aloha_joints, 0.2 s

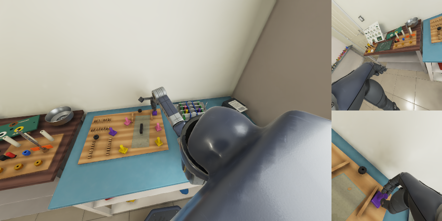R joints 55 39 -33 71 13 -69 13, 543 -517 64, 0 0 -100, 82 -58 0, 11, tips 15 32 124, 24 58 126, 7 59 126, -10 41 66, -22 39 60. L joints 93 76 -44 115 85 -101 13, 354 394 344, 0 0 -100, -100 0 0, 96, tips 15 12 123, 21 -106 124, 4 -106 125, -13 -107 122, -28 -104 102. Torso joints 548. Base. Head -52 44. Camera 83 -64 663, 44 -57 -70, -79 -62 0
[1.624, 1.333, -0.771, 2.011, 1.490, -1.769, 0.234, 1.00, 0.015, 0.012, 0.123, 0.021, -0.106, 0.124, 0.004, -0.106, 0.125, -0.013, -0.107, 0.122, -0.028, -0.104, 0.102, 0.953, 0.687, -0.568, 1.243, 0.224, -1.197, 0.225, 0.12, 0.015, 0.032, 0.124, 0.024, 0.058, 0.126, 0.007, 0.059, 0.126, -0.010, 0.041, 0.066, -0.022, 0.039, 0.060, 0.548, 0.000, 0.000, 0.000, -0.906, 0.769]

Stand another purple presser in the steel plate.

[1.624, 1.333, -0.771, 2.011, 1.490, -1.769, 0.234, 1.00, 0.015, 0.012, 0.123, 0.021, -0.106, 0.124, 0.004, -0.106, 0.125, -0.013, -0.107, 0.122, -0.028, -0.104, 0.102, 0.953, 0.687, -0.568, 1.242, 0.224, -1.196, 0.224, 0.00, 0.015, 0.033, 0.124, 0.024, 0.055, 0.126, 0.007, 0.055, 0.125, -0.010, 0.040, 0.065, -0.021, 0.039, 0.060, 0.548, 0.000, 0.000, 0.000, -0.905, 0.769]
